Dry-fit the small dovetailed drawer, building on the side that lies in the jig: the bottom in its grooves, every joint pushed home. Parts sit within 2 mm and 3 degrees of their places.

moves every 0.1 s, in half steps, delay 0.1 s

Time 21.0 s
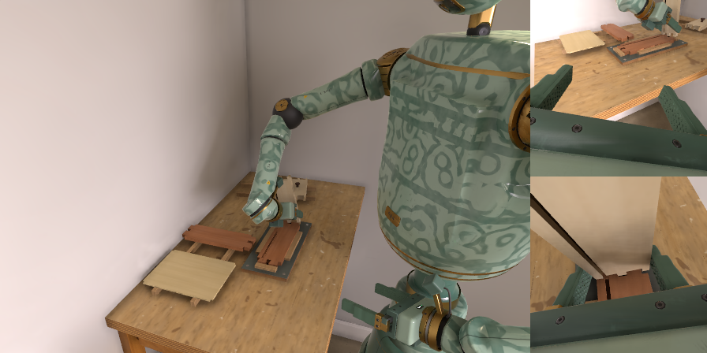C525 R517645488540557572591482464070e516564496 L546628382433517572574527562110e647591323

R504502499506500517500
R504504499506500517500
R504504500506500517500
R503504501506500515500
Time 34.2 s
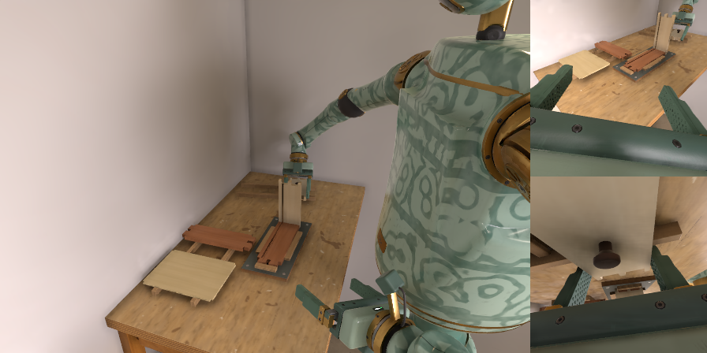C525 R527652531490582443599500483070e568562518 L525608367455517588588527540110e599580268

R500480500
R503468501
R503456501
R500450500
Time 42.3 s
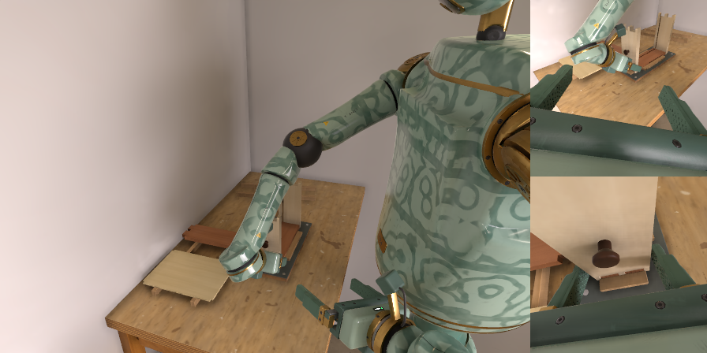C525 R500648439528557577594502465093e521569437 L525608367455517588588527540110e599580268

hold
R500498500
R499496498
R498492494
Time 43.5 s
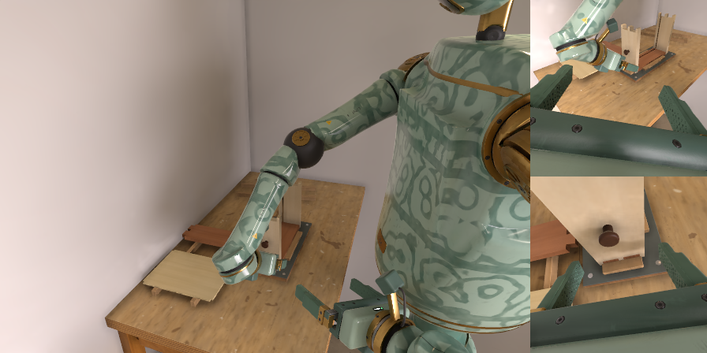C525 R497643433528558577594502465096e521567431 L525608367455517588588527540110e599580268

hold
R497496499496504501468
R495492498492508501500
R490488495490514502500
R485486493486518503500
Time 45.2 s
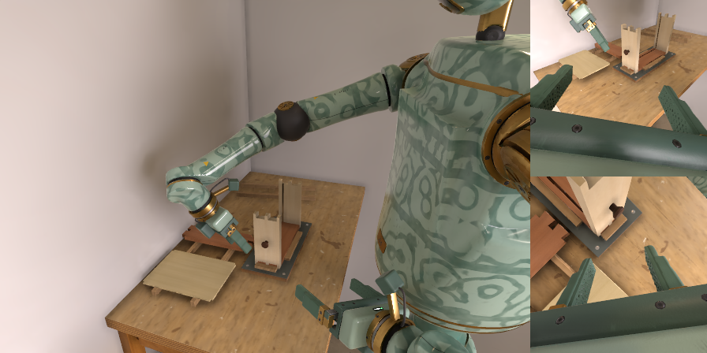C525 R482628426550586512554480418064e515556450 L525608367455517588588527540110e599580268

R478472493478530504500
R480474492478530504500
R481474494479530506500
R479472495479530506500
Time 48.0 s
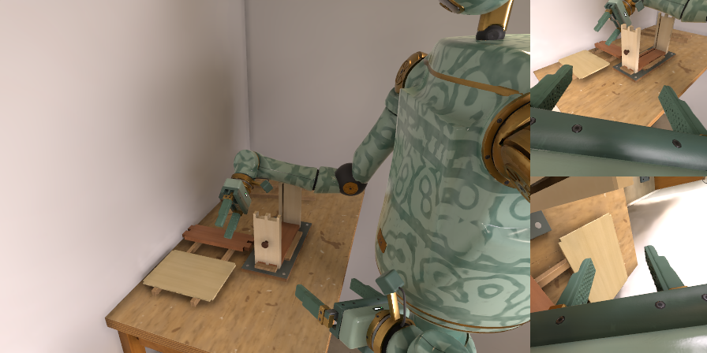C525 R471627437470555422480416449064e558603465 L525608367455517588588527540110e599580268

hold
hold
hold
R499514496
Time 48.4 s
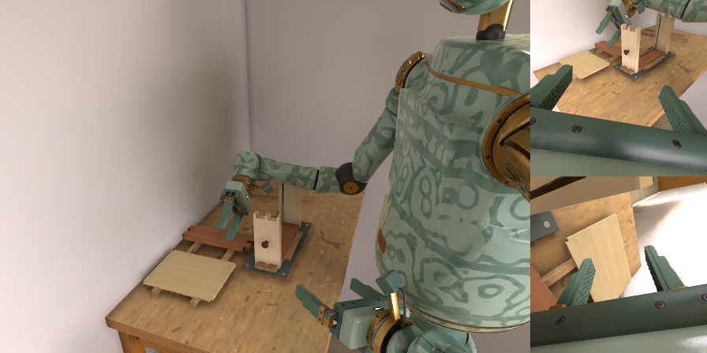C525 R472628438471556422480417447064e558603466 L525608367455517588588527540110e599580268

R500532494500498500500
R500550494
R500558494
R500554496
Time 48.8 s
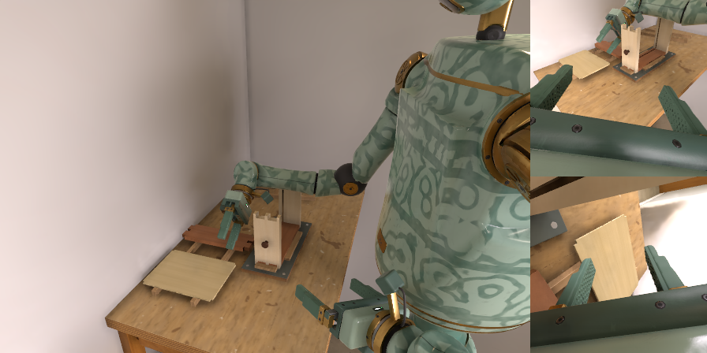C525 R471639436472556422481417447064e558603464 L525608367455517588588527540110e599580268

R500544496
R497530493
R496522491
R496516489
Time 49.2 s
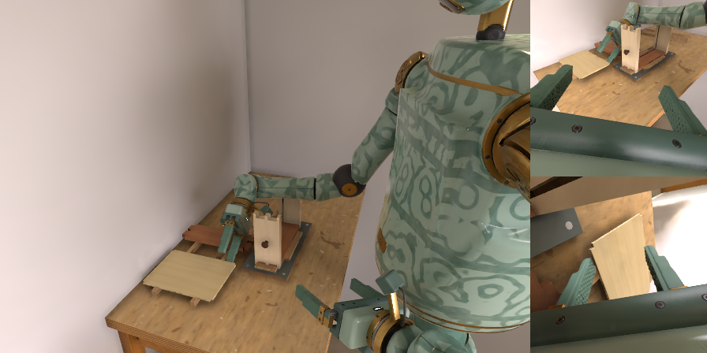C525 R471646435472556422481417447064e556603462 L525608367455517588588527540110e599580268

R498510488
R499506492
R499504496
hold
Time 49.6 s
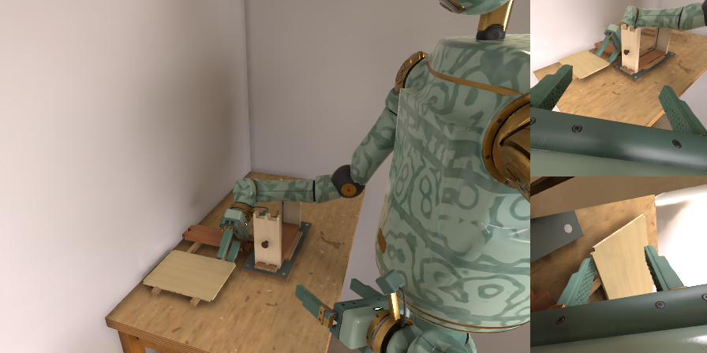C525 R471648433472556422481417447063e556603461 L525608367455517588588527540110e599580268

hold
R498500494
R496498491
R493498488
R494498489
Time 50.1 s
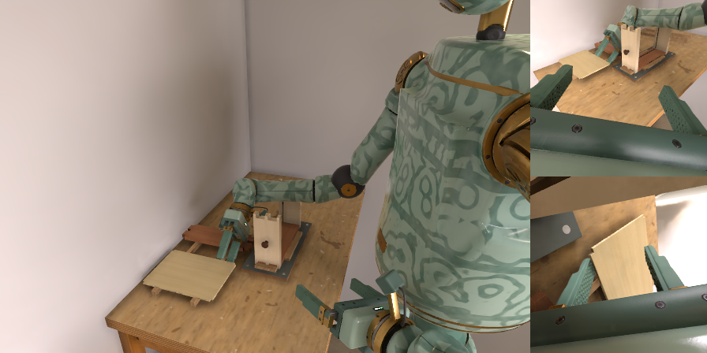C525 R470648432472556422481417447064e555603460 L525608367455517588588527540110e599580269

R498498494
hold
R500498500
hold
R500498500498500501460
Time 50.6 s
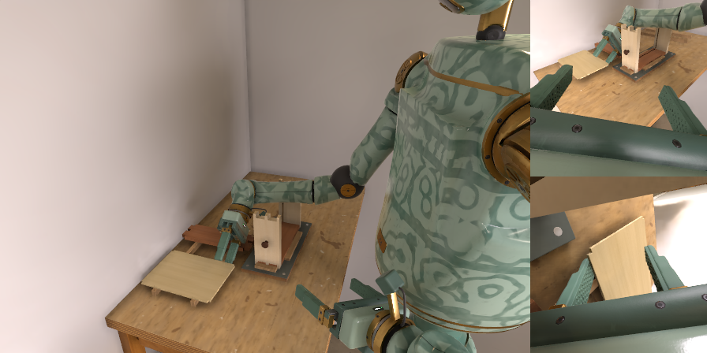C525 R469647431472556422481417447064e555603460 L525608367455517588588527540110e599580268

R500498500498500501460
R500500500500500500460
R502500499500500500476
hold
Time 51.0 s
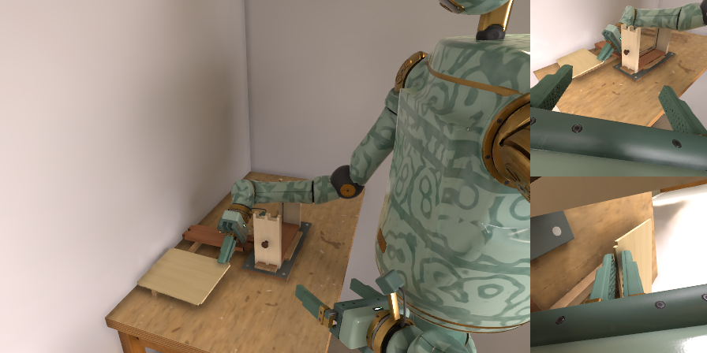C525 R469647431472555422481417448007e555603460 L525608367455517588588527540110e599580268

R500502500502500499500
R500500500
R499492498
R500482496
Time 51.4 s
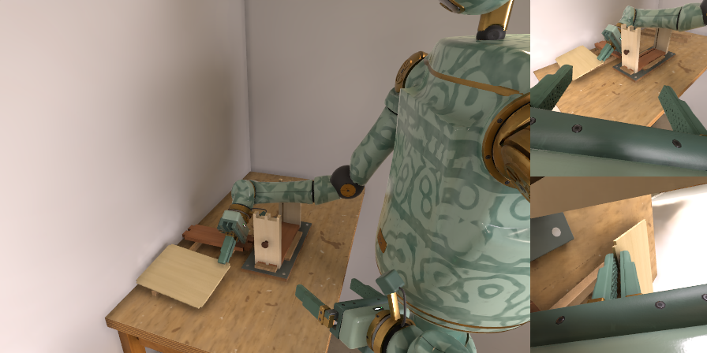C525 R469647431472555421481417448006e555603460 L525608367455517588588527540110e599580268

R503466490
R503456486
R506448487
R507444489
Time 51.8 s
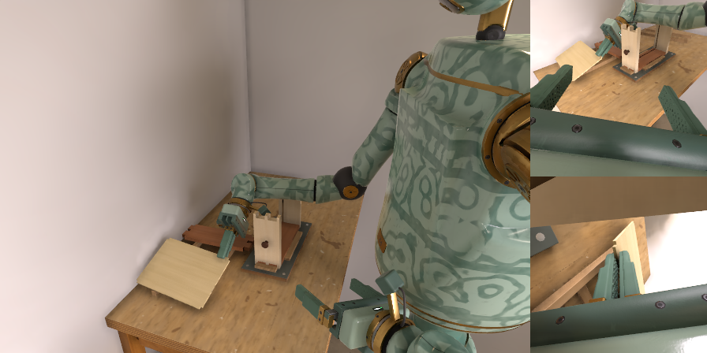C525 R469640429471556422481417448004e557604460 L525608367455517588588527540110e599580269

R506444493
R505448496
R503458497
R501472497
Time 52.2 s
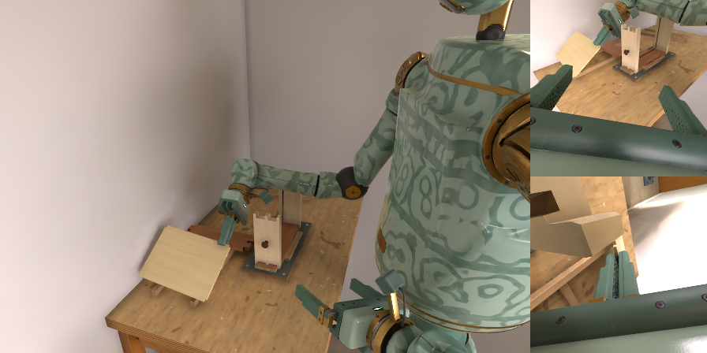C525 R471629427472557422480418447003e558604461 L525608367455517588588527540110e599580269

R500486500
R500494500
hold
hold
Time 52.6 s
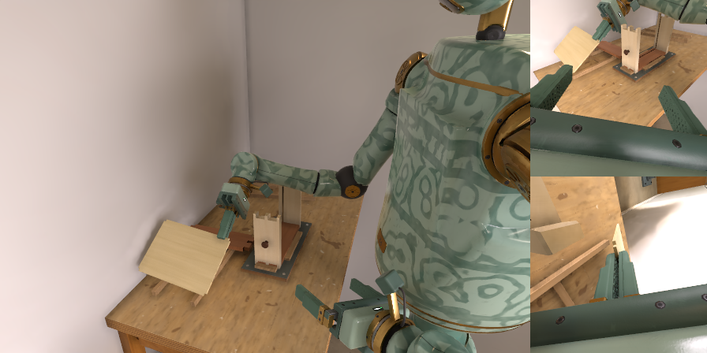C525 R471625427472556422481417447003e558604462 L525608367455517588588527540110e599580269

R500496500501496504500
R501492497504494509500
R501486497507490512500
R503480497510484515500
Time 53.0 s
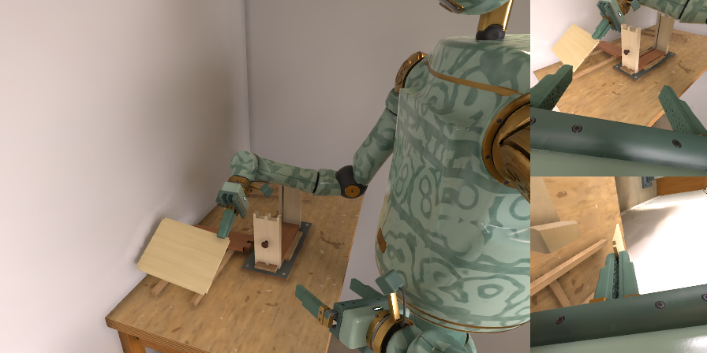C525 R471624427472556422486418445003e558604462 L525608367455517588588527540110e599580268

R502476495512478521500
R502474495513476523500
R503472497514476525500
R505470496514476525500
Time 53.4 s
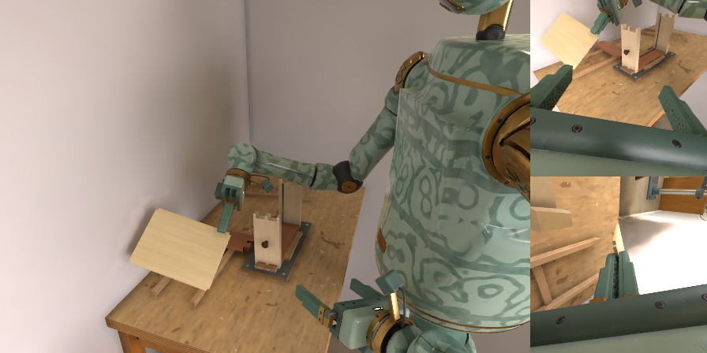C525 R471618426476560424508423437003e556602466 L525608367455517588588527540110e599580268

R507472495513474523500e487488516
R507472495513474523500
R505472496513474523500
R507472495513474523500
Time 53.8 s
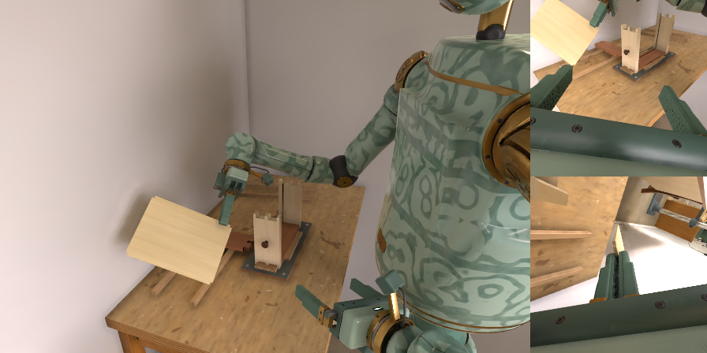C525 R472612425480564426538435434003e552598471 L525608367455517588588527540110e599580269

R507472497513474523500
R507474497512472521500e484474536
R508474499512472521500e481470539
R509474501512472521500e483474528
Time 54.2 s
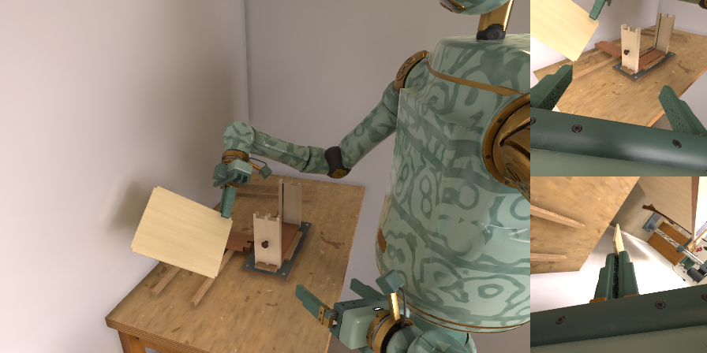C525 R474606424484569429561450438003e549593478 L525608367455517588588527540110e599580269

R510472498512470521500
R510474498511470519500
R509474501511472519500
R509474501510472520500
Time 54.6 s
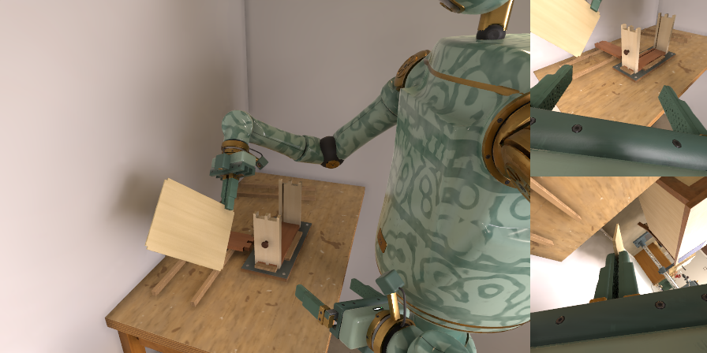C525 R476600424489573433580467450003e545588483 L525608367455517588588527540110e600580269

R511474500509470518500
R511476502511468517500
R511476502511470517500
R511476502509470518500
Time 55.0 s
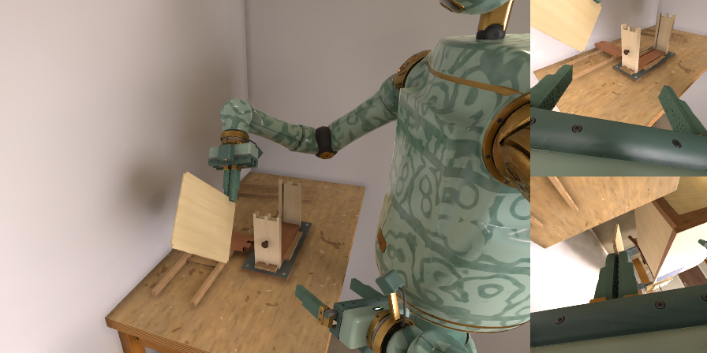C525 R478596424493577437592480467003e542583486 L525608367455517588588527540110e600580269

R511476502509468518500
R511478502508468516500
R512478504508468516500
R510478505508468516500
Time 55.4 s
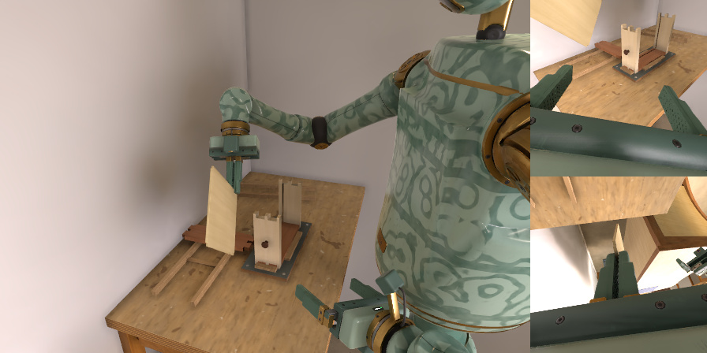C525 R480591425498581441599495490003e539577489 L525608367455517588588527540110e600580269

R512478504507468514500
R512478504506466515500
R510478505506466515500
R511478507507466514500
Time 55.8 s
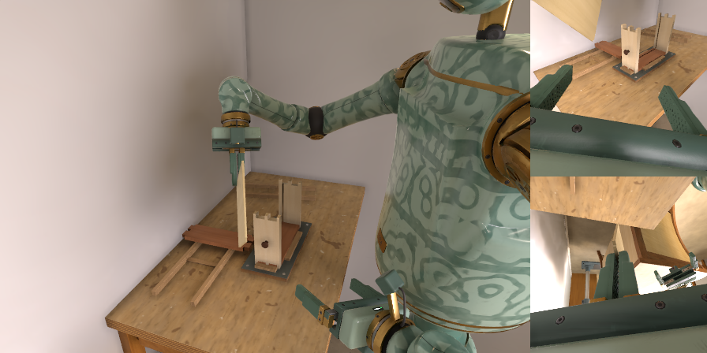C525 R483585426503585447598508519003e536569493 L525608367455517588588527540110e600580269

R512480508507466512500
R513480506505466513500
R511482507505466513500e491480504
R512482508505466513500
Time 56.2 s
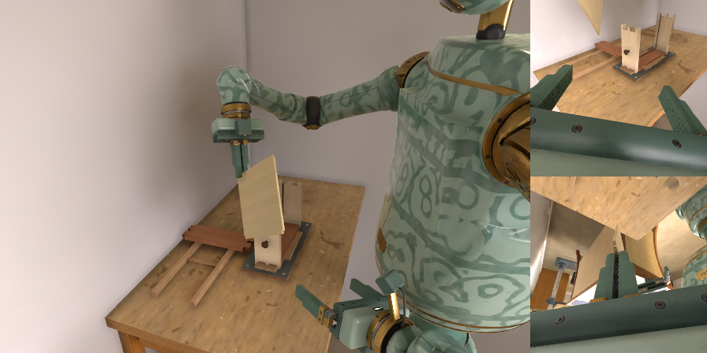C525 R485582427507587452590515541003e534563494 L525608367455517588588527540110e600580269

R512482508504466511500
R509482507504468509500
R506490504502482506500
R503496501501494502500
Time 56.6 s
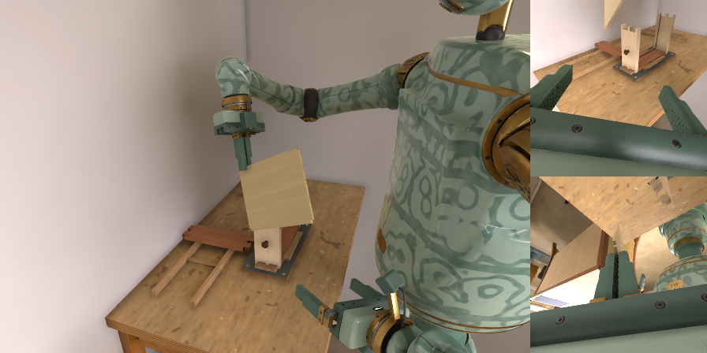C525 R487578429511590457576520562003e532558495 L525608367455517588588527540110e599580268

hold
hold
R506494504500486504500
R509486507502470510500
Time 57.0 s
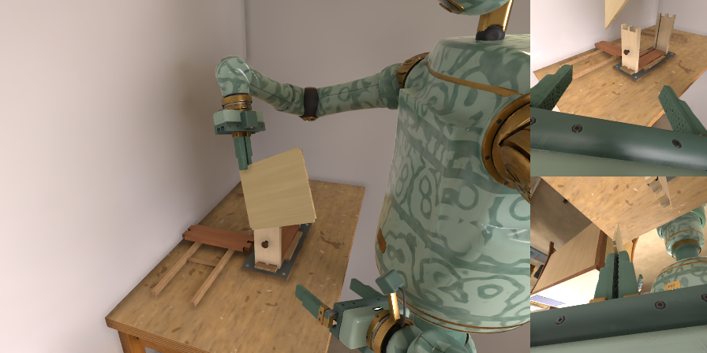C525 R488578429511590458574521564003e532557496 L525608367455517588588527540110e599580268

R510484509504464511500
R509484512504464511500
R509486512502466510500
R511486511501464508500
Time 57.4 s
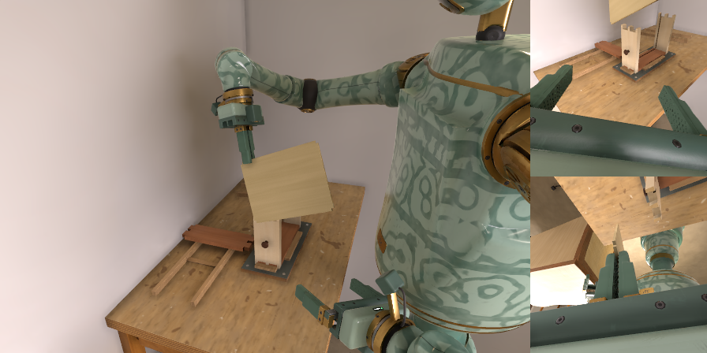C525 R490574431514592464549525584003e531550497 L525608367455517588588527540110e599580268

R511486511503464507500
R508486510503466507500
R506488511501466508500
R507488512501464508500
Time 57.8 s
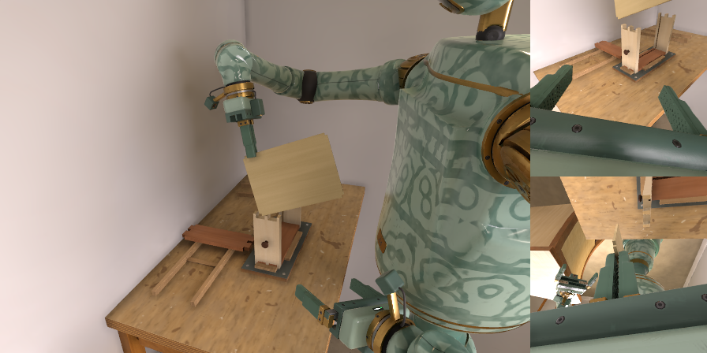C525 R491572434518594470522526594003e530544498 L525608367455517588588527540110e599580268

R509488514501464508500
R509488512501464508500
R506490511500464506500
R505490513500464506500
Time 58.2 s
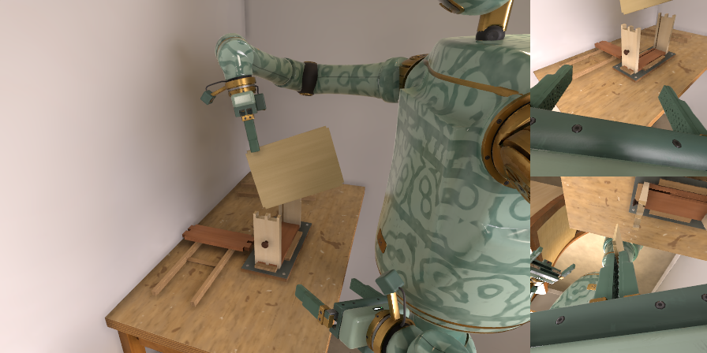C525 R493569437519595476493525596003e530539499 L525608367455517588588527540110e599580268

R505490513500464506500
R507490512498464507500
R507492512498464507500
R505494513500464506500
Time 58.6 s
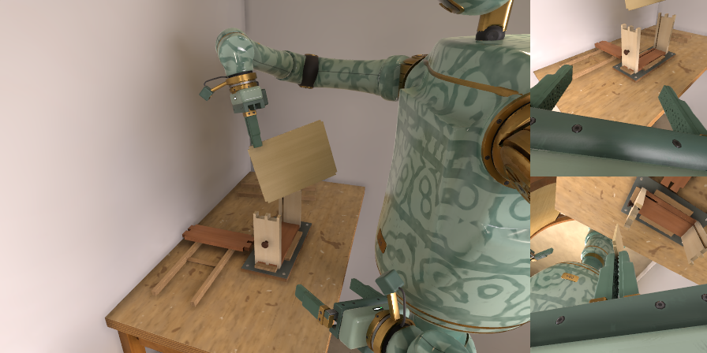C525 R494568439520596481465525590003e531534500 L525608367455517588588527540110e599580268

R505494513500464504500
R504492511500464504500
R502494512498464505500
R502496512498464505500
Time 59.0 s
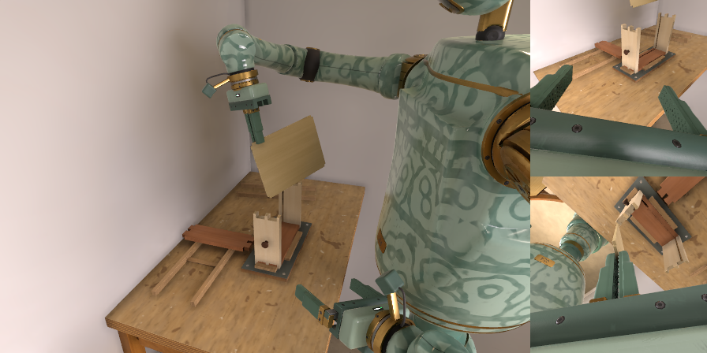C525 R495566442520597486440523576003e532530501 L525608367455517588588527540110e599580268

R502496512498464505500
R502496512498464505500
R500498513498464505500e503498503
R500502513496466506500e507502508
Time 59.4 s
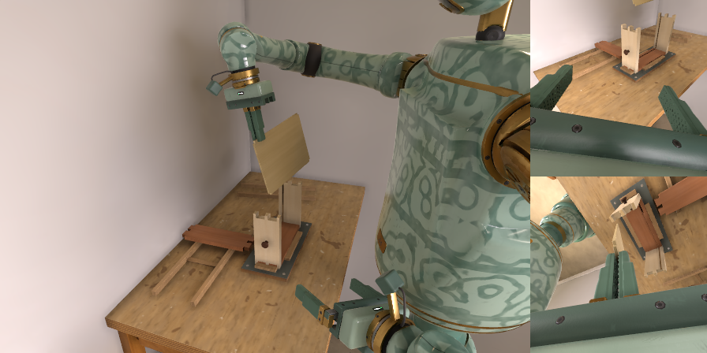C525 R495566445519598490422522559003e533528502 L525608367455517588588527540110e599580268

R499510513495470508500
R497518514493474511500
R498528511493482511500
R498532507495488510500
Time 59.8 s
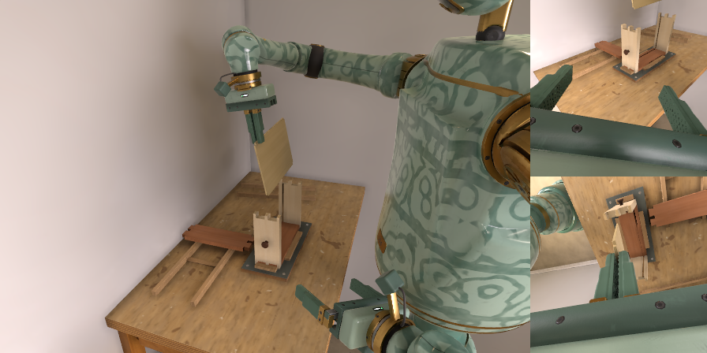C525 R495570448513598489409517538003e536530505 L525608367455517588588527540110e599580268

R498530505496494508500
R499524503
R501514502
R501504502500500500500
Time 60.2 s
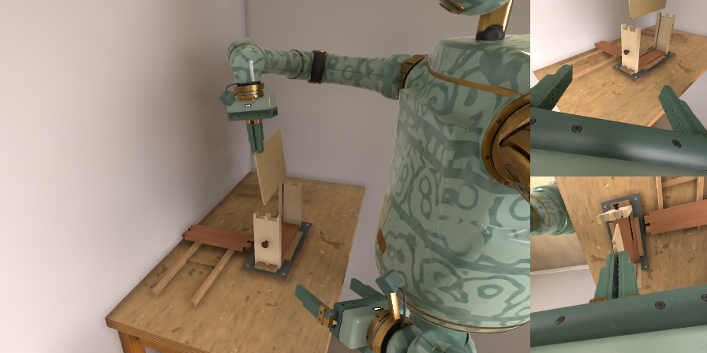C525 R494576449510599488408514535003e538533507 L525608367455517588588527540110e599580268

hold
hold
hold
R486514497494502496500
R473526497491502493500
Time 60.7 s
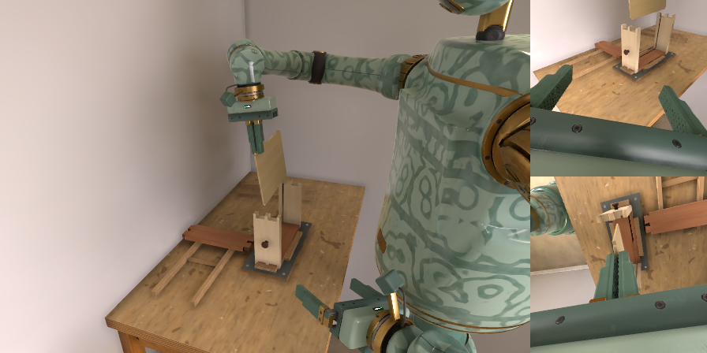C525 R494576449510599488407514535003e538533507 L525608367455517588588527540110e599580268

R481522501492502495500
R494512502496502500500
R501504502499498503500
R500504500500496500500
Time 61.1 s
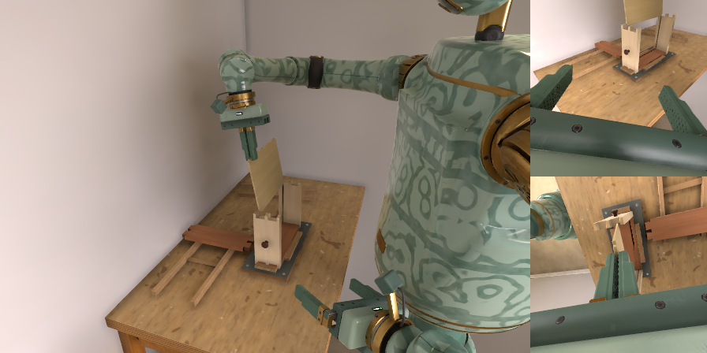C525 R490580449513597482408519535003e537537506 L525608367455517588588527540110e599580268

R499504503498498501500
R500502506494500502500
R505500507493502503500
R505500507494502502500
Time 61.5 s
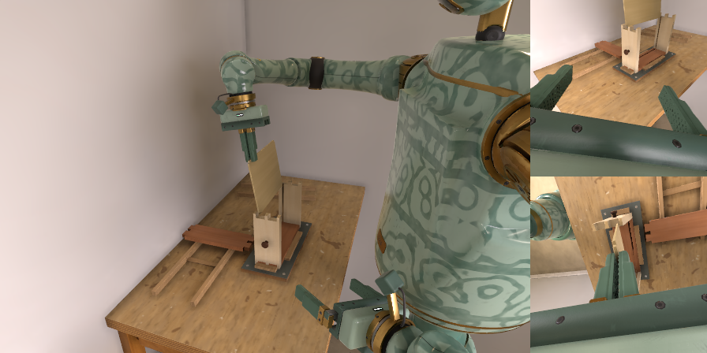C525 R490581449513597480408519534003e538538507 L525608366455517588588527540110e599580268

R504502505
R501504504
R499504503504502499500
R498504501
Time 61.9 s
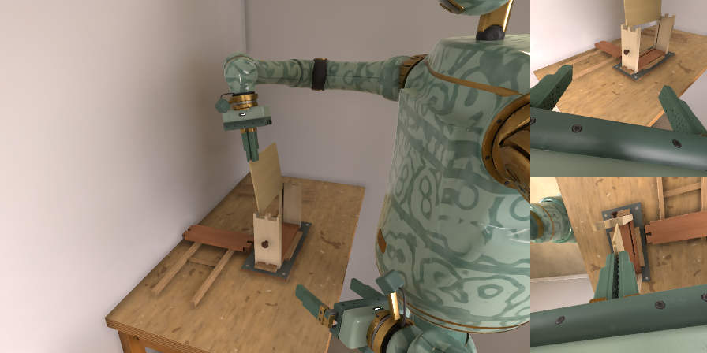C525 R491582451512597477408519534003e539538508 L525608367455517588588527540110e599580268

R497506497506502498500
R498508494506500498500
R500508494506498498500
R502508493506498500500
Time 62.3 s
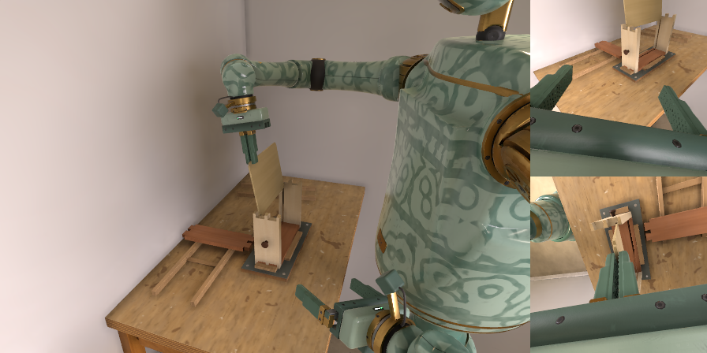C525 R490583450513597481409519535003e537538506 L525608367455517588588527540110e599580268

R504504494505500502500
R507500495505500507500
R509498496503500507500
R509498496503500507500
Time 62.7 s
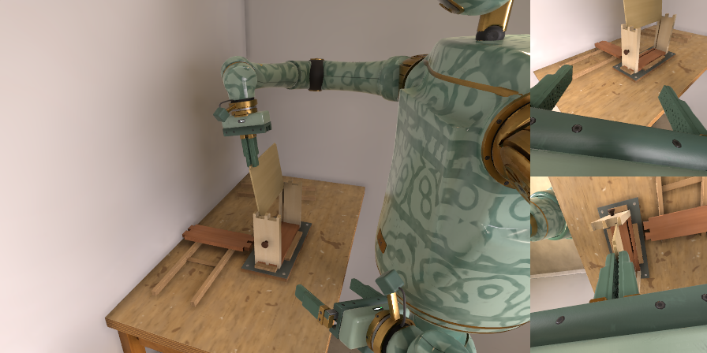C525 R491584449511598484408516536003e537538506 L525608367455517588588527540110e599580268

R509500496503500507500
R509500495505500507500
R509500495504500505500
R509500495502500506500
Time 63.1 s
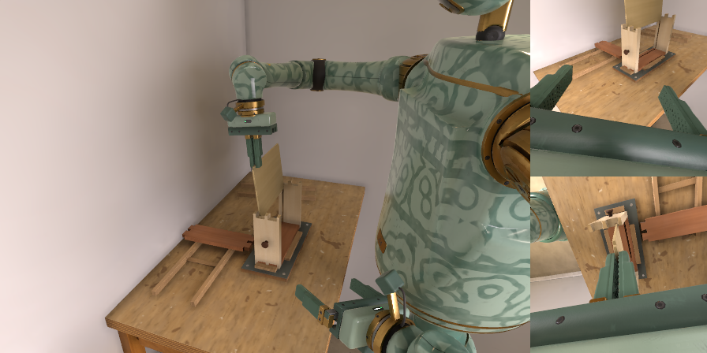C525 R493584448505599487407510536003e539539507 L525608367455517588588527540110e599580268

R507500497502500506500
R507498497502500506500
R509498495502500506500
R509500495503500507500
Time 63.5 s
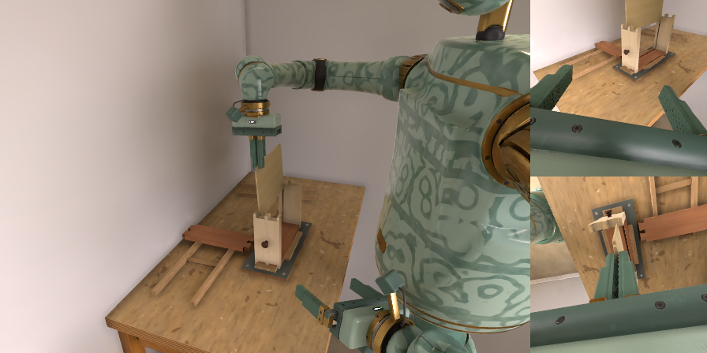C525 R495584447500599489407504536003e540539508 L525608367455517588588527540110e599580268

R507500495502500506500
R507500497502500506500
hold
hold
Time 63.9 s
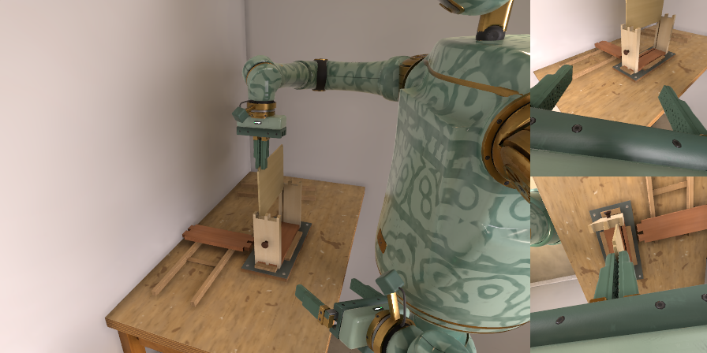C525 R496585446496599491407499536003e540539509 L525608367455517588588527540110e599580268

hold
R502524499
R501548497
R500558500
